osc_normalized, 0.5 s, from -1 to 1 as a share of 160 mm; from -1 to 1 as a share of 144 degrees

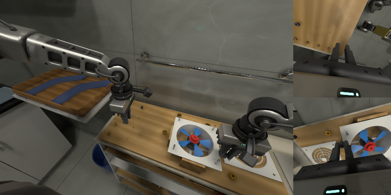R 383 -168 921, 0 -1 -100, 0 100 -1, 15. L 370 207 970, 0 0 -100, -99 -12 0, 17. Base. Camera 120 30 1322, 73 27 -63, 35 -94 0

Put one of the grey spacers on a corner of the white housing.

[-0.115, 0.734, 0.136, 0.000, 0.000, 0.000, 0.78, 0.000, 0.000, 0.000, 0.000, 0.000, 0.000, 0.69, 0.000, 0.000, 0.000]
